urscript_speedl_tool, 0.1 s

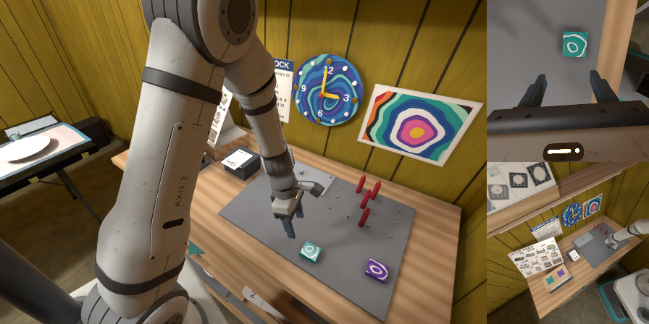R 129 562 409, 27 95 -14, -47 0 -88, 67. Camera 660, -2 63 78, 100 4 0

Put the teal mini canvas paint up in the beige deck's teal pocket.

speedl(in_tool([0.115, 0.033, 0.092, -0.12, 0.06, 0.31]), a=5)
rq_move(100)
